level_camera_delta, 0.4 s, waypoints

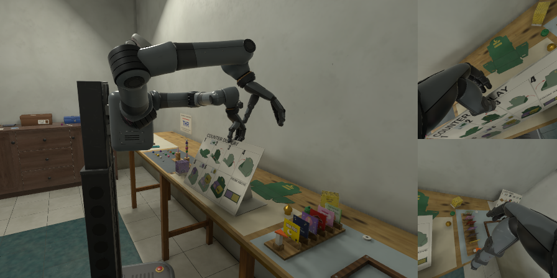R 186 116 840, 0 100 0, 98 0 -19, 96, tips 17 -13 122, 29 106 123, 6 107 125, -18 107 121. L 123 263 1155, -33 91 -23, -74 -41 -53, 28, tips 17 -24 123, 25 -68 124, 6 -69 124, -15 -69 121. Base. Camera 518, 0 21 98, 100 -2 0

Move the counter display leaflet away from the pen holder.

R500500500 L491513495500500500494t499499500i500500500m500500500r500500500 B500500500
